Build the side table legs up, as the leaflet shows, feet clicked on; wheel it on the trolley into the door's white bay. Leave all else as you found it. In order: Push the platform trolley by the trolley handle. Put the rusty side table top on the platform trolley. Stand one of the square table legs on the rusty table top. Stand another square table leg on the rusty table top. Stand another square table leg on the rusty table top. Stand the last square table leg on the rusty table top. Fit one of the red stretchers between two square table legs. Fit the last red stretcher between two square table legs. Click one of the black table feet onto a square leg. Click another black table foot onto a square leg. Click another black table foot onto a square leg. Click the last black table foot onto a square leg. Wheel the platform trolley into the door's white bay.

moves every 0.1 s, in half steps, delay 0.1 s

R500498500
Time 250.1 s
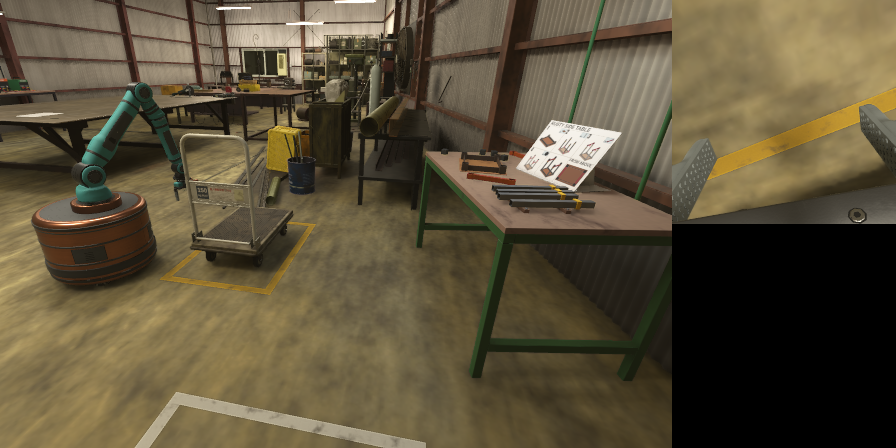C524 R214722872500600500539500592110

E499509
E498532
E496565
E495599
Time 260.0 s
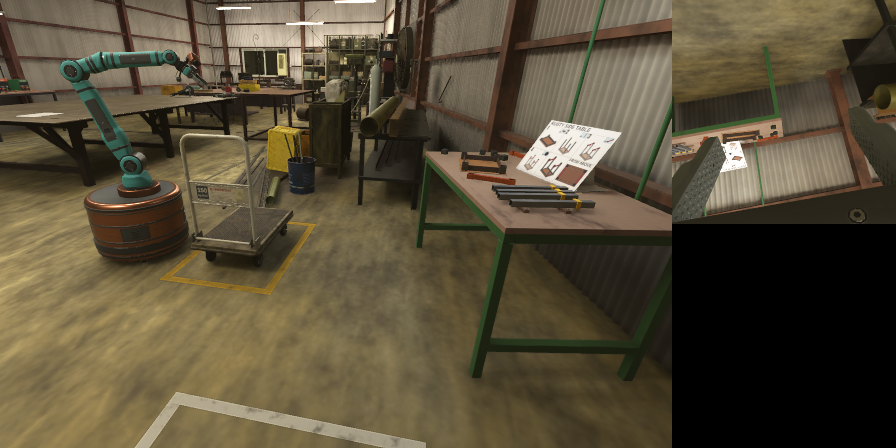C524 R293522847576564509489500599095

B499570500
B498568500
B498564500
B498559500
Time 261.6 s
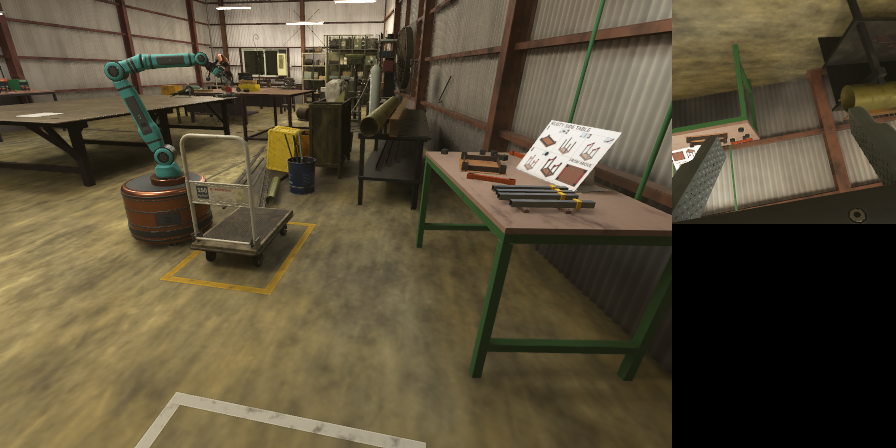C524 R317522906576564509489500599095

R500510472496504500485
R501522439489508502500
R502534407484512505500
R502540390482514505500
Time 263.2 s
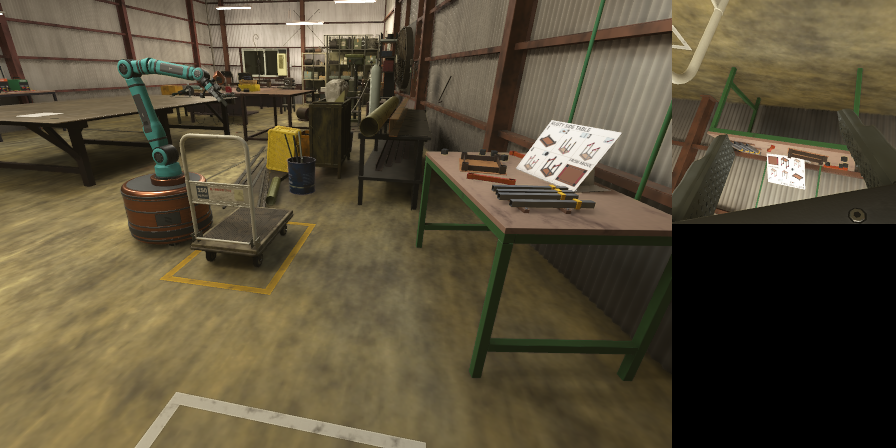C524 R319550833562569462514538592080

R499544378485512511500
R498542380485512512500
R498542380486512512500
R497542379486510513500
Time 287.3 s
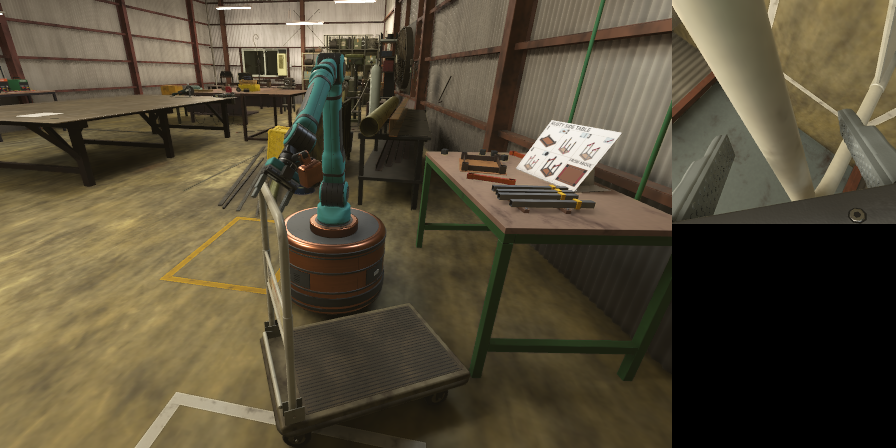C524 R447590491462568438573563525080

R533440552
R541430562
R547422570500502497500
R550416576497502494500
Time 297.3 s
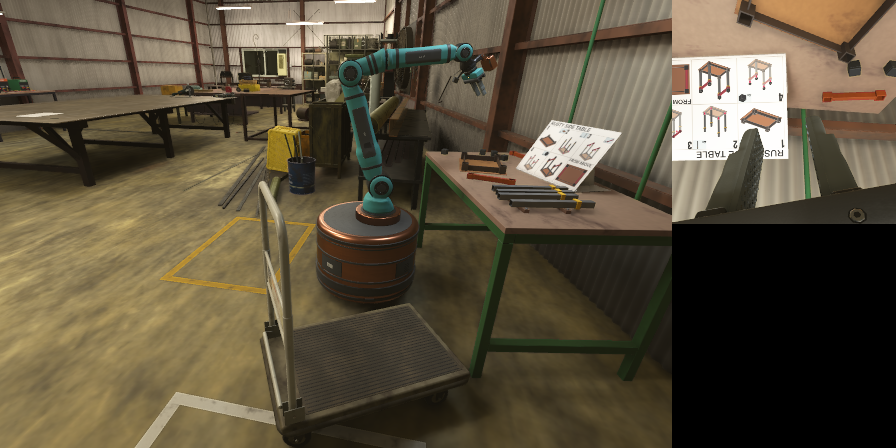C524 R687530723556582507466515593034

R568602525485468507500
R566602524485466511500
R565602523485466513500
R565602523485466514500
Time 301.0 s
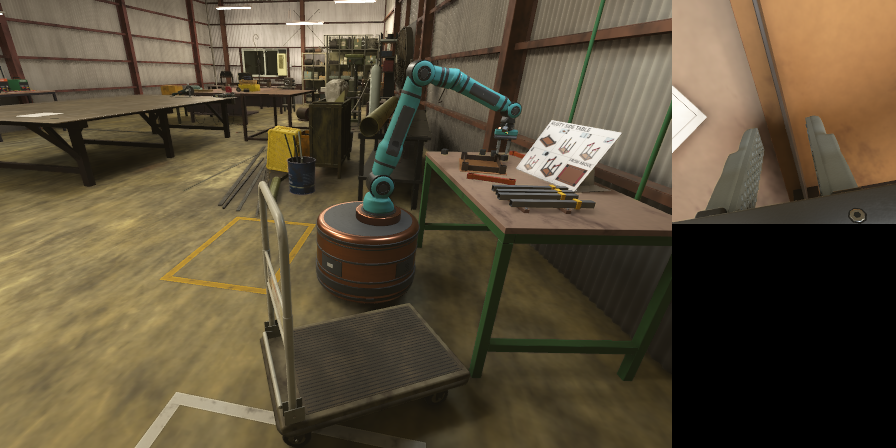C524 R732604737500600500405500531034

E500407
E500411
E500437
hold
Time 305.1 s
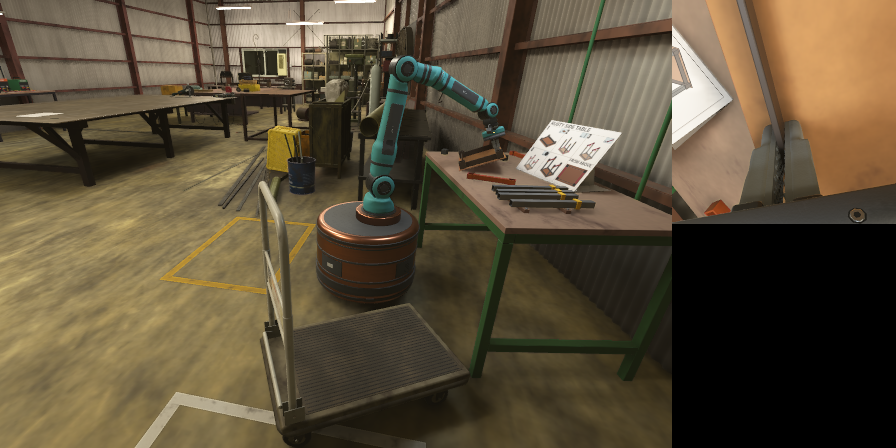C524 R726601739539591487413541528004

R466436511490498461500
R462440512489498461500
R460442513490498461500
R458444514489498461500
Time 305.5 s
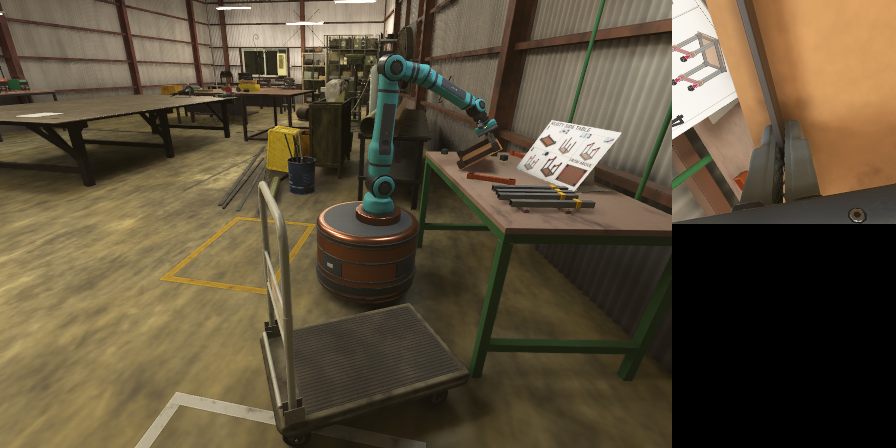C524 R720590742558579480425561525004

R456446514490498461500
R454450515489498461500
R452452516489498461500
R451456516488498462500
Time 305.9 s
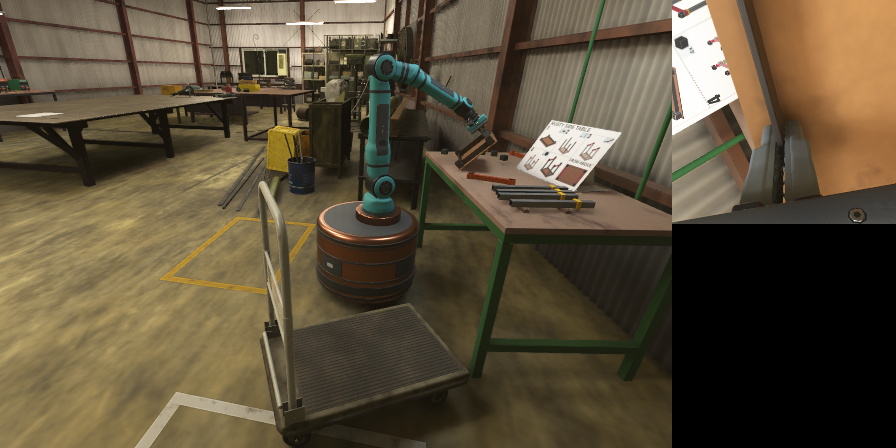C524 R713583744570567476436574521004

R446460516488498464500
R446464516488498464500
R444468516488498464500
R445470518488498464500
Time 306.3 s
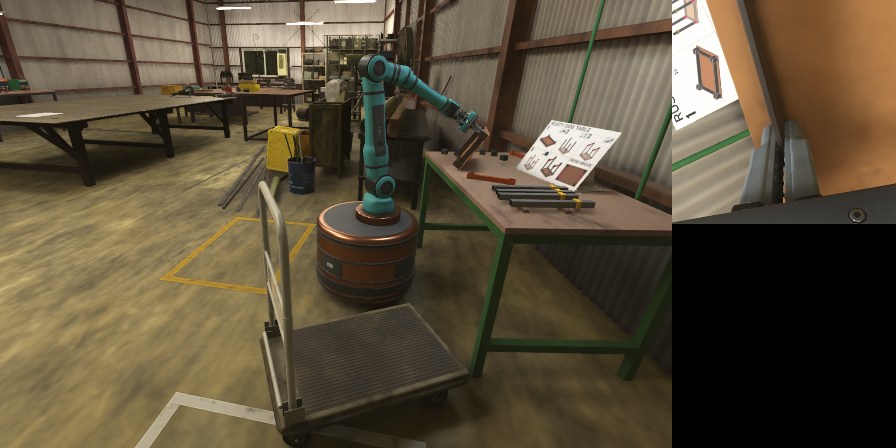C524 R703576747583548472454588515004

R449466517489496466500
R454458515490496470500
R466446511492496475500
R475430506494498483500
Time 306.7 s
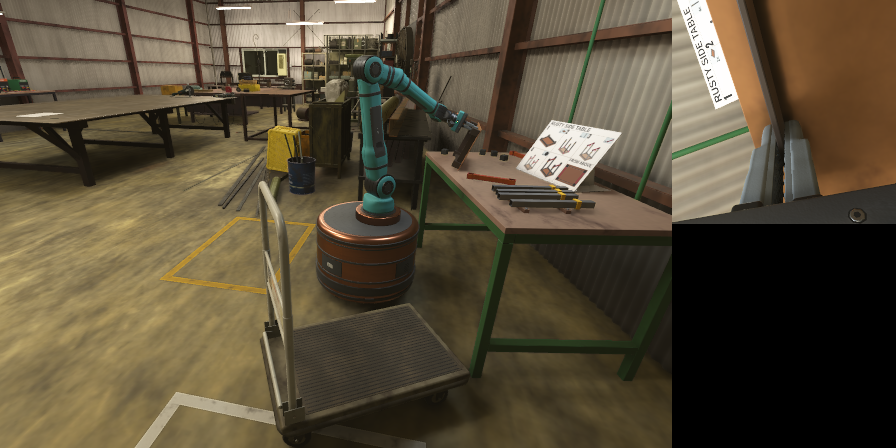C524 R695572750591530470471595509004

R482424503
R486426502
R493430504502498493500
hold
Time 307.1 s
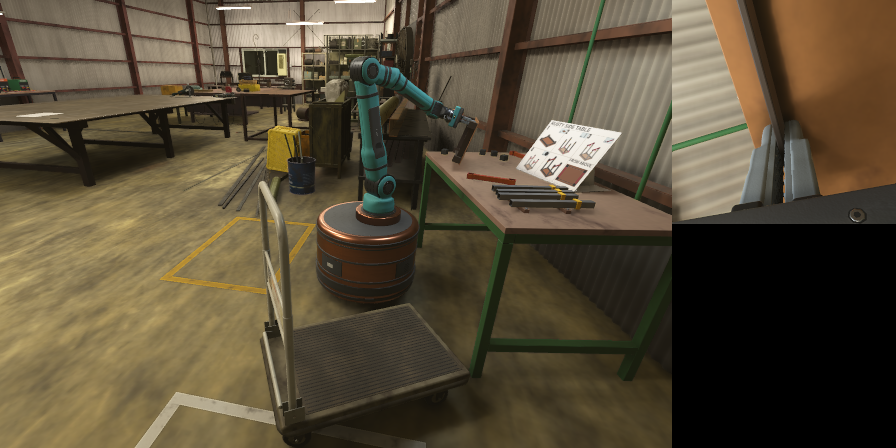C524 R692563751591527469474596507004

hold
hold
hold
R481480470501510498500
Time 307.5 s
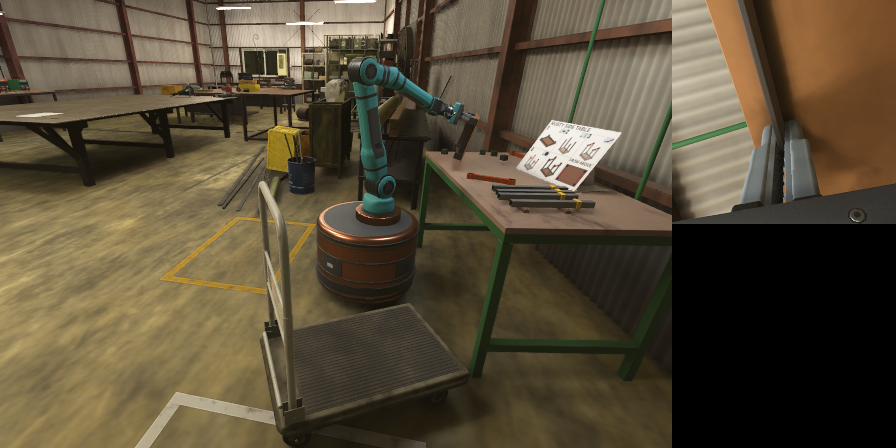C524 R692559751592524470477597507004

R462480437498522501500
R447474408499532498500
R443474399501532497500
R443476395503534497500
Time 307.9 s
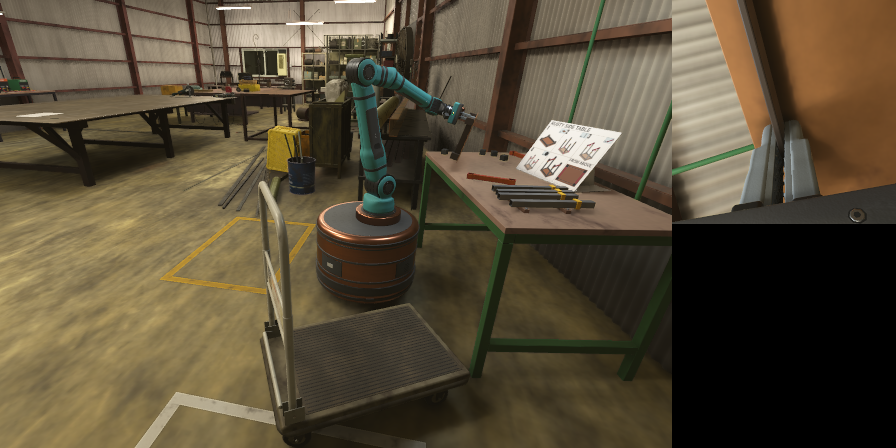C524 R686558739586524456478597510004

R440476394502536499500
R438476395500536500500
R439476397501536497500
R438474397502534496500
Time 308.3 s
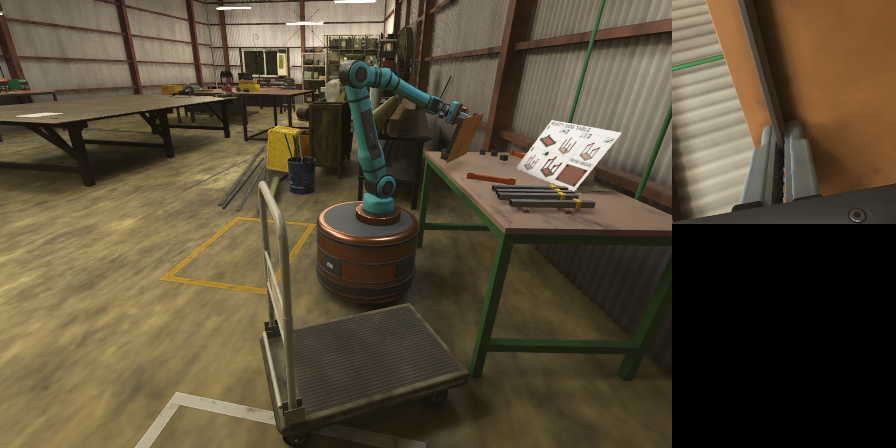C524 R677556722575525439479597514004

R436476400502536499500
R436476403500536500500
R436476405500536497500
R438478404503536497500
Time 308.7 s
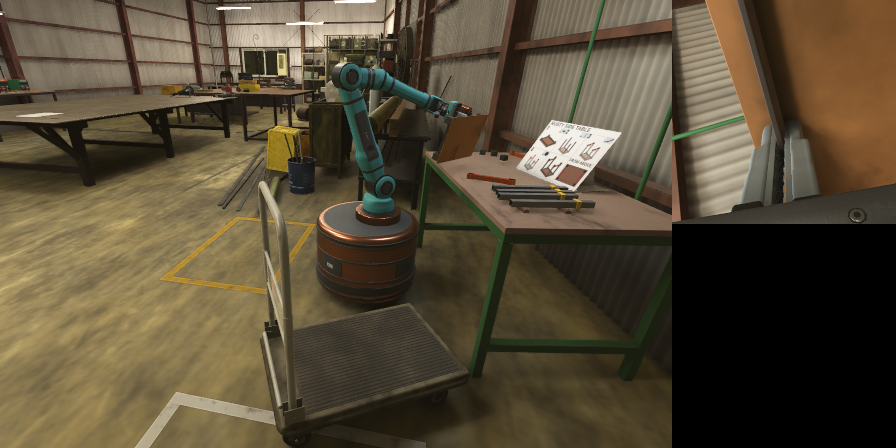C524 R666554703559524423484597518004

R434478405503536500500
R431478407502536501500
R433478410501536498500
R433480412502536496500
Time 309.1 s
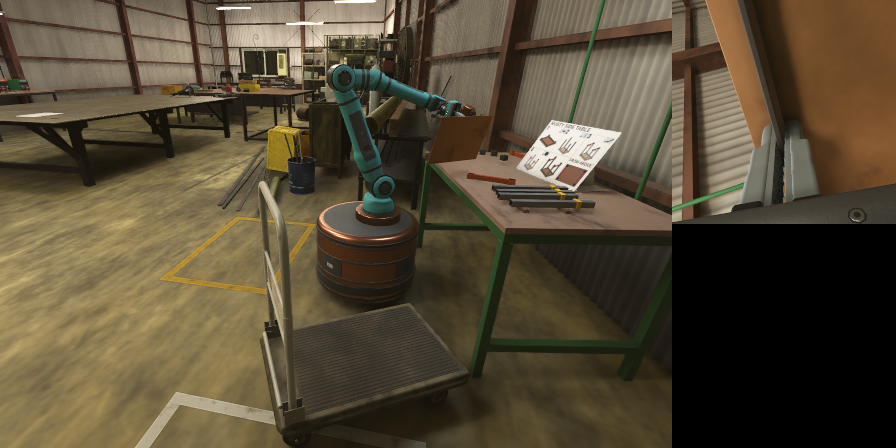C524 R653553682536523410490597521004

R429482411503538499500
R427484411502536501500
R426484411502536500500
R424484411502536498500
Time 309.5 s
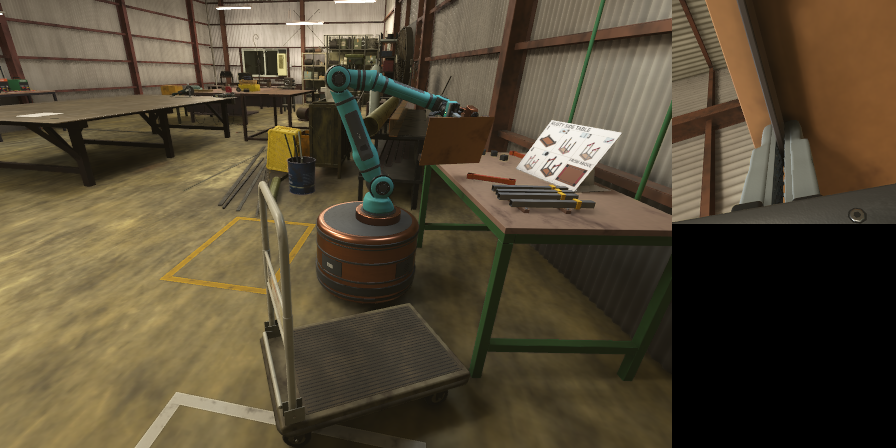C524 R642552667516524404495597523004

R424488412502538498500
R420490414502536500500
R421494413502536500500
R418496416504534500500
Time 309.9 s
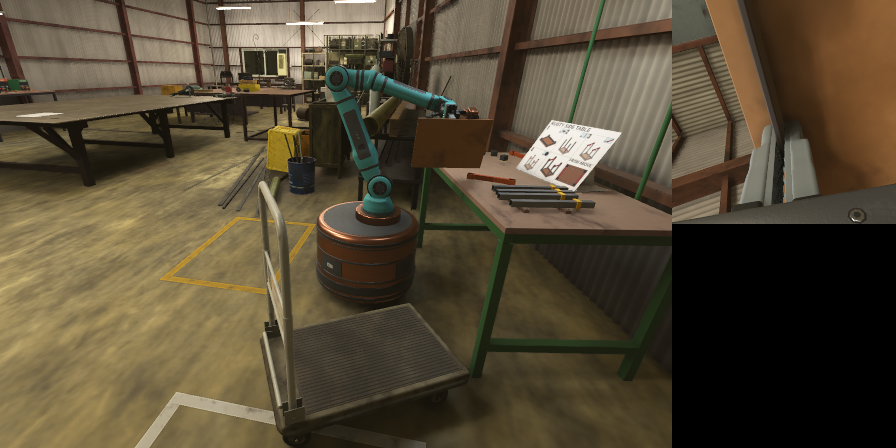C524 R629553649493523403502597523004

R418500416504534499500
R419504418504534499500
R422510418502534500500
R426516419504532499500
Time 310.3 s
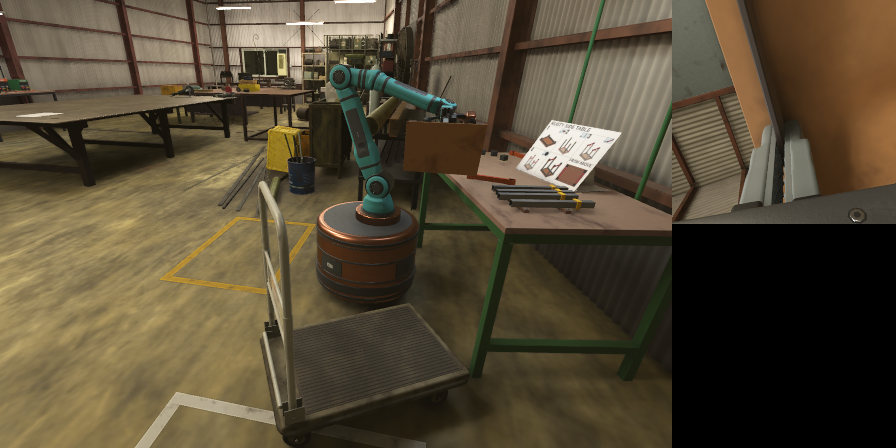C524 R614555632472523407507597522004

R428522419504530500500
R433530421504528500500
R438540422504528500500
R445548423504526500500
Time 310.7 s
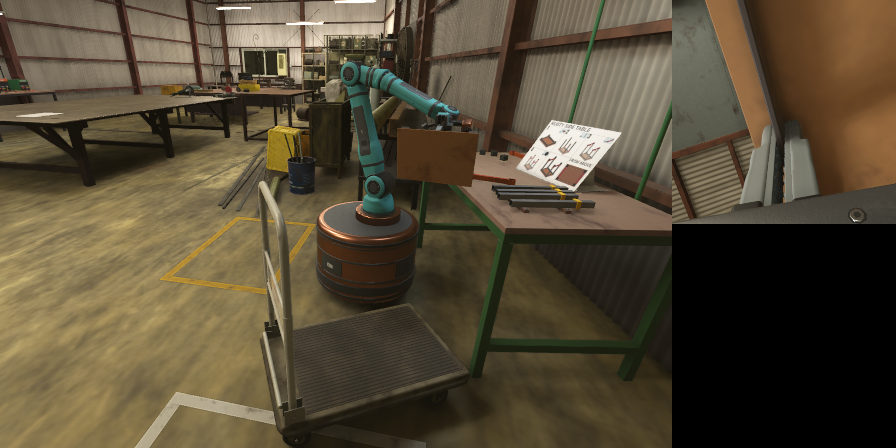C524 R598562614452523415512597519004

R451554424504524500500
R453558428503522500500
R456564430506520501500
R460568432504516499500
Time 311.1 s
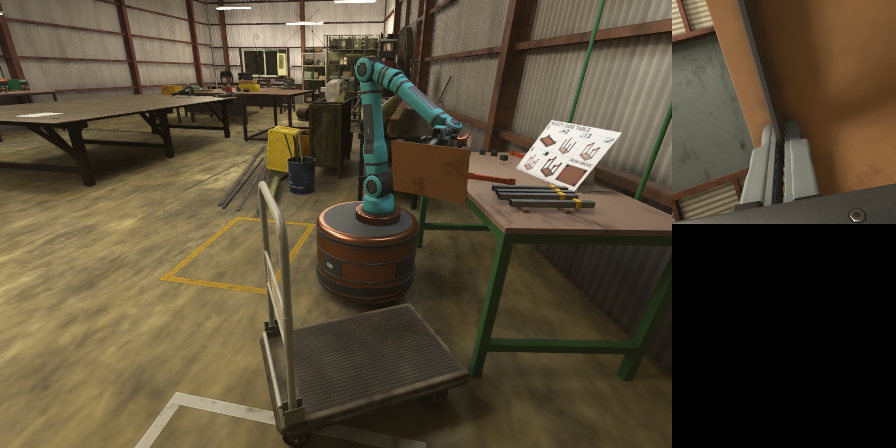C524 R589575599439522424515597517004

R462572435506516500500
R464574437503514500500
R465578438504514501500
R468580440506512500500
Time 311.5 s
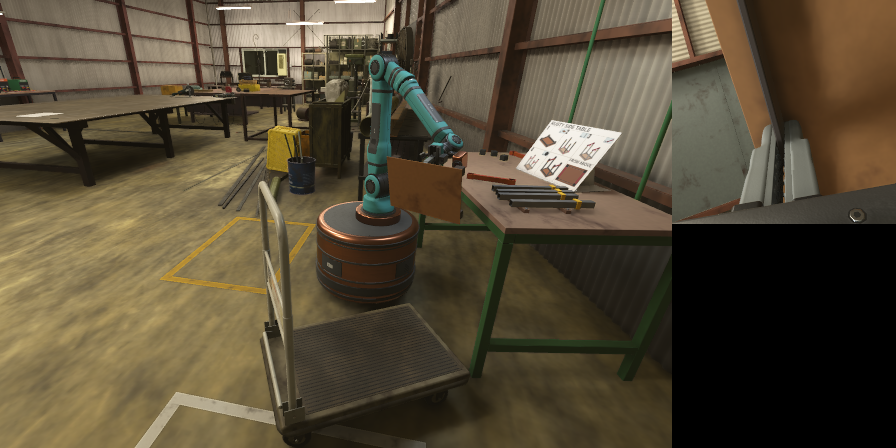C524 R583589587433523429517597515004

R468582443506512500500
R469582444506512500500
R469582444503510500500
R470582445503510500500
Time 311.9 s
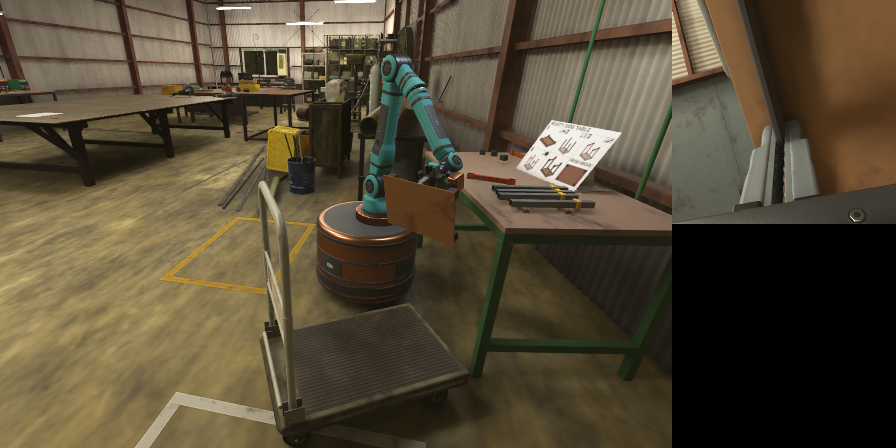C524 R577606575428523435518597514004

R470584444504510501500
R470584446504510501500
R470584445504510501500
R471582444503508500500
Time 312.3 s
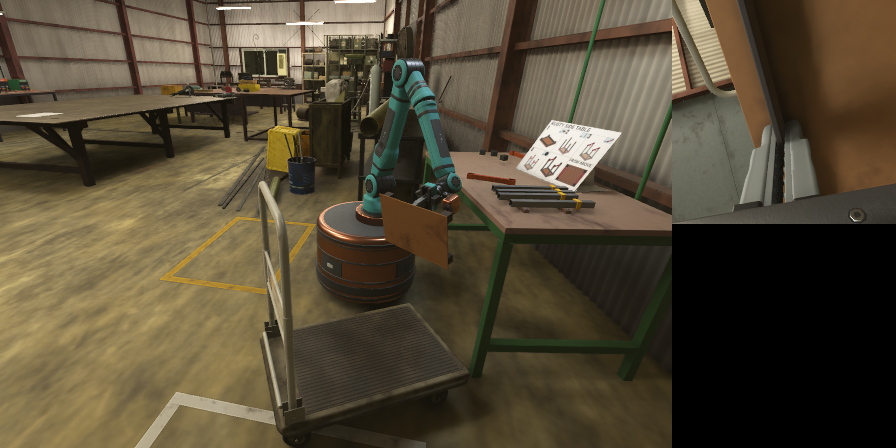C524 R571624564423523440519597514004

R469582445506510499500
R469582445504510500500
R469584446503510499500
R469584444503508499500
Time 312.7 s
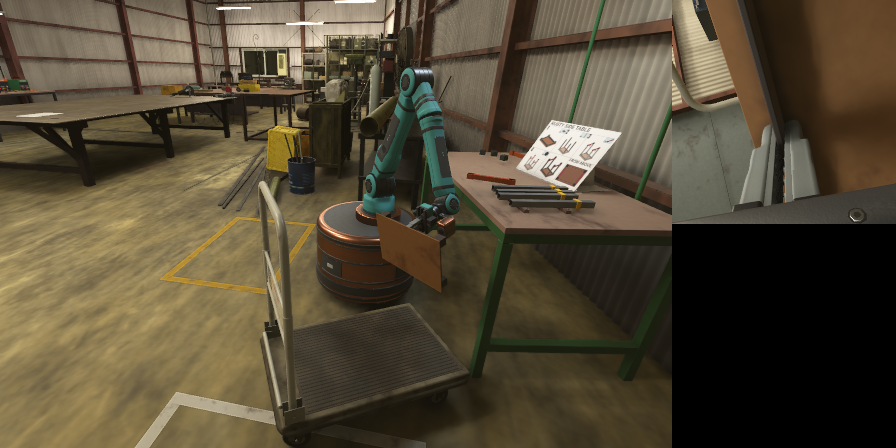C524 R564643552419523446520597512004

R470584445503508499500
R473584447503508499500
R473586450503508499500
R476592456503506499500
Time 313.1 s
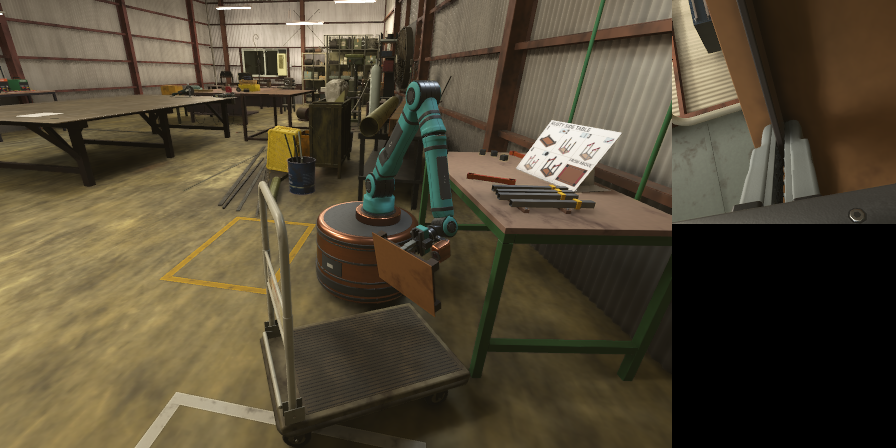C524 R559659542417523450520597511004

R478592464503504499500
R485588477
R492578488504502500500
R496562498
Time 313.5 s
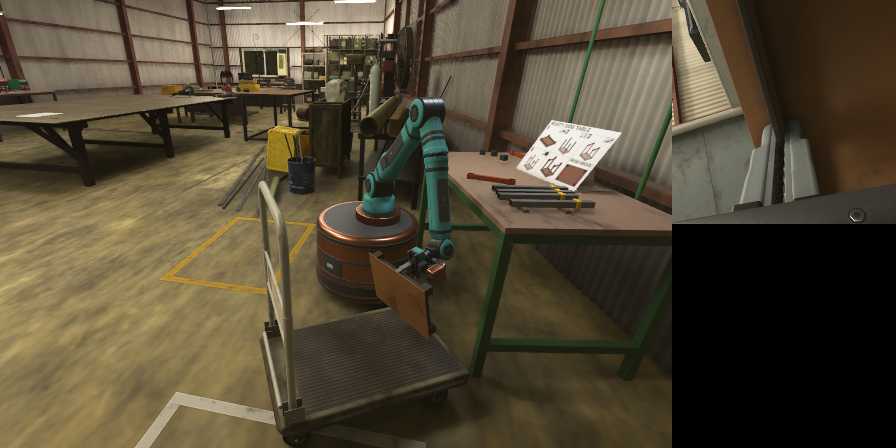C524 R555681533415523452521597510004

R499544502
R500518504
hold
R502486505
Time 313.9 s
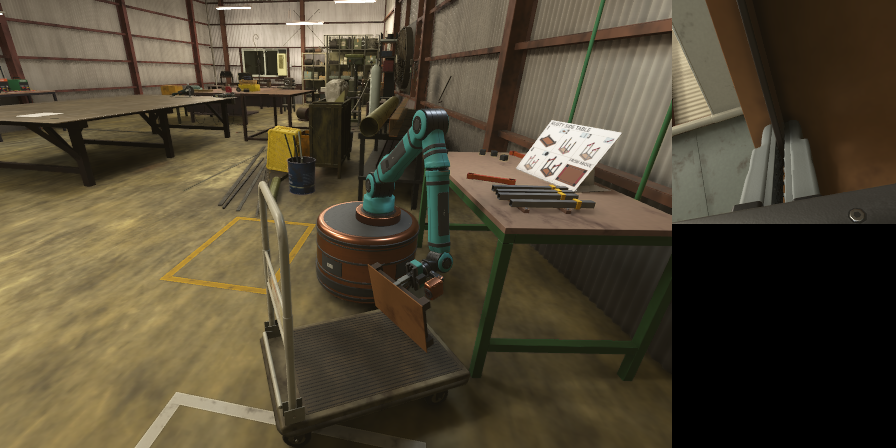C524 R555690533415524453521597511004

hold
hold
hold
hold
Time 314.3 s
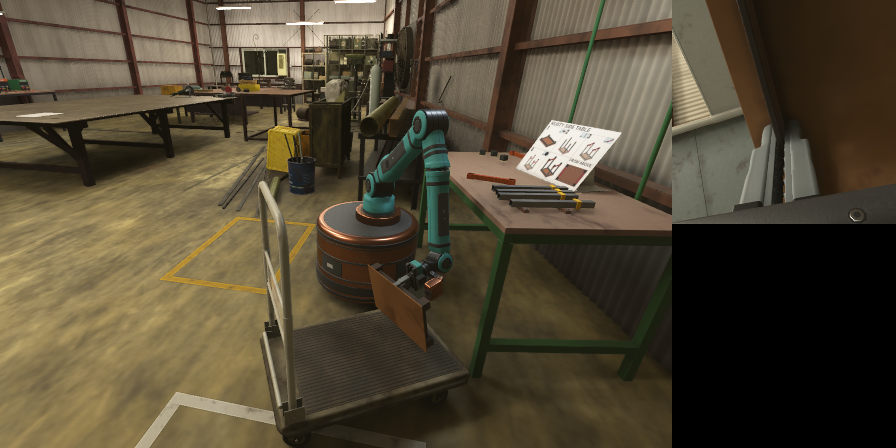C524 R555690533415524453521597511004

hold
R501484503
hold
hold
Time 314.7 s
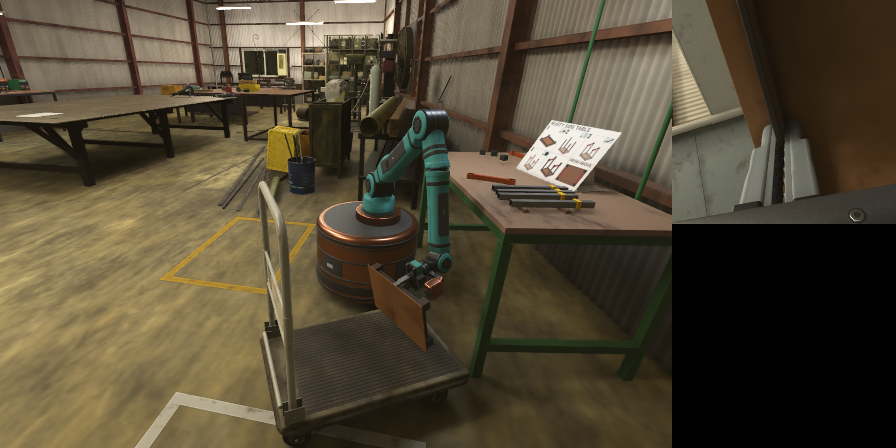C524 R555690533415524453521597511004

R501498503
R502512501
R500522500501500498500
R497524501
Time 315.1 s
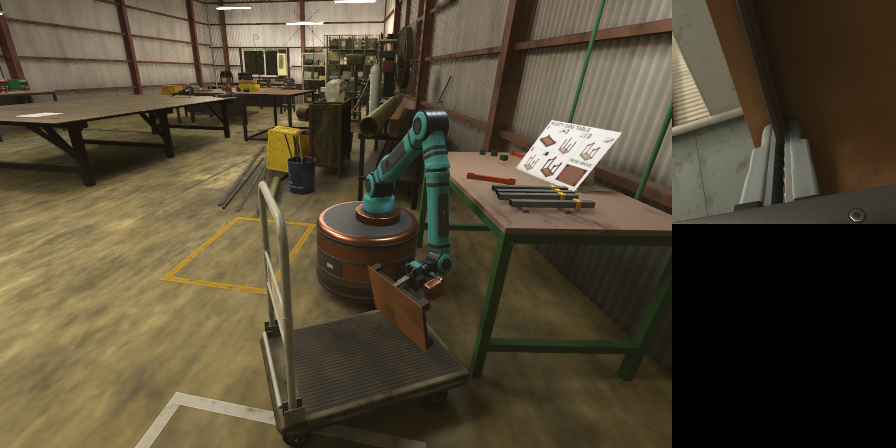C524 R555692534415524453521597511004

R496522500504500497500
R494520499502500496500
R491520495506500494500
R487518495505500491500
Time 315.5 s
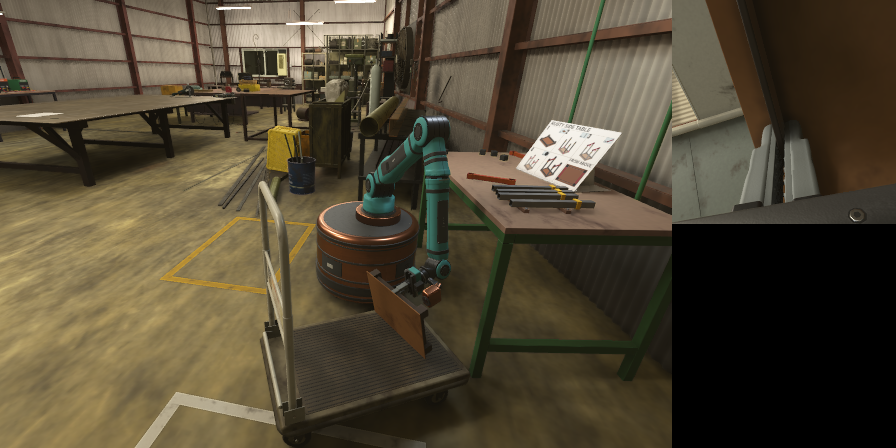C524 R554699533415526453523597512004

R482510492507500488500
R478504490506500485500
R472500484510500483500
R464500482512500479500
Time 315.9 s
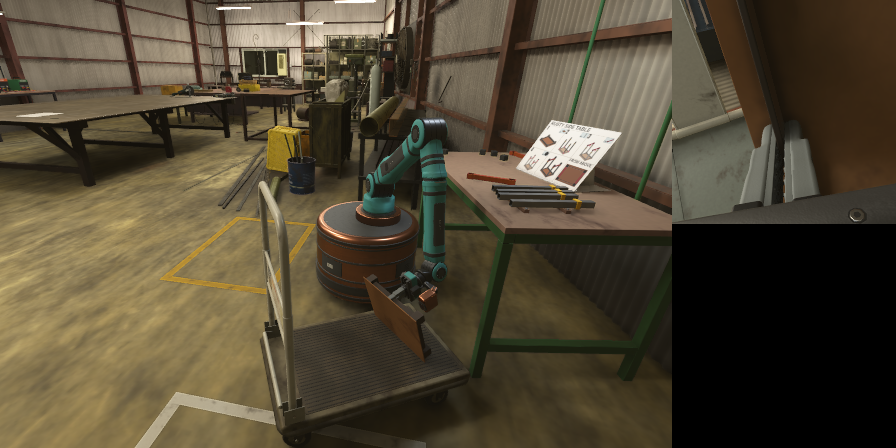C524 R550705531418534454529594516004

R459504479512502475500
R456508479514502471500
R457512478515502469500
R458514476516500468500
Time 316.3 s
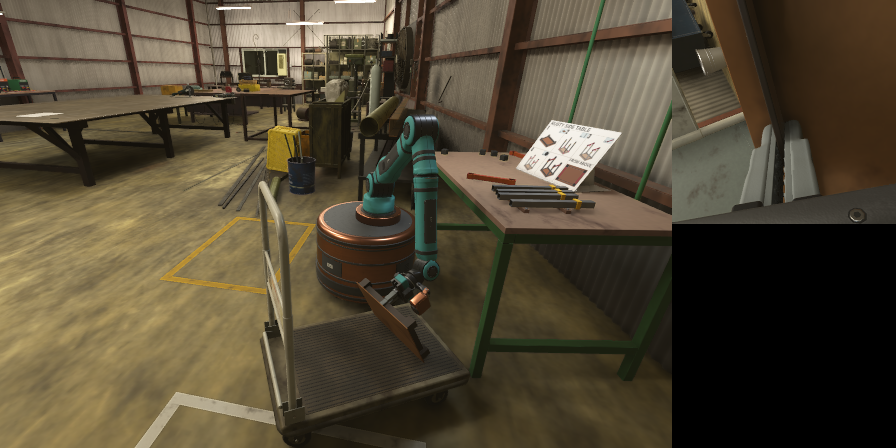C524 R542709526424551459544586525004

R459516479516500468500
R462520479516500468500
R464522482518500469500
R464526482518500467500
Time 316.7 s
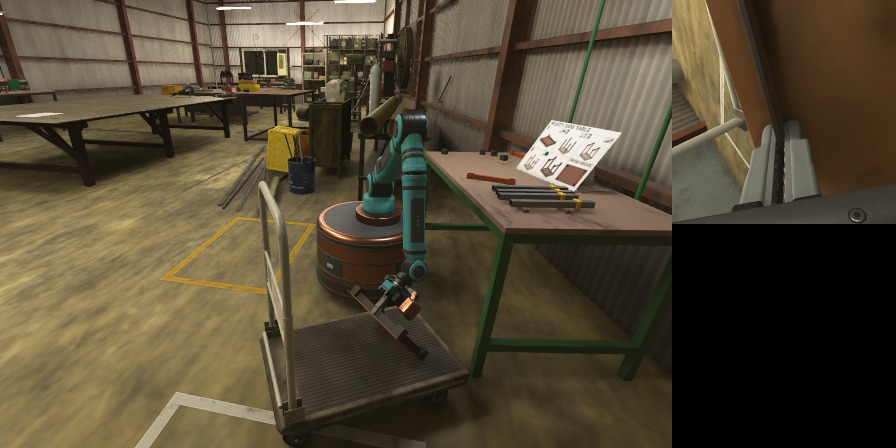C524 R535714522433565464557576532004

R466528483518500467500
R469530485518500467500
R471534486518500467500
R473538487518500467500
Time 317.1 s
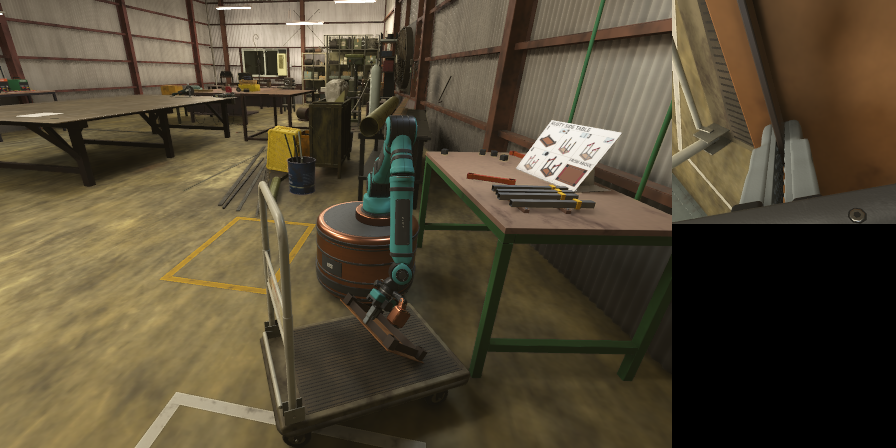C524 R528722519447580471570560539004

R475538488518500467500
R478536490516500468500
R482534492516500470500
R485532494515500472500
